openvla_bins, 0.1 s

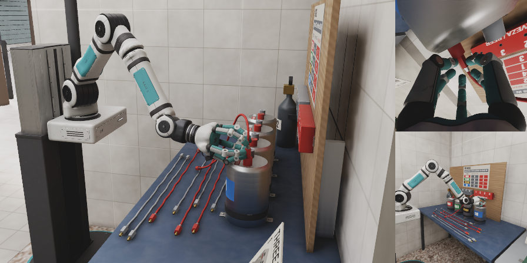R 136 49 1128, 90 26 -34, 18 -95 -24, 32, tips 0 -23 147, 27 -8 146, 19 21 147, -10 18 147, -19 -6 148. Base. Camera 635, 0 -96 -29

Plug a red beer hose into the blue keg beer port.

128 128 128 128 128 128 83 128 129 128 127 128 128 128 128 128 130 125 129 128 128 128 128 128 128
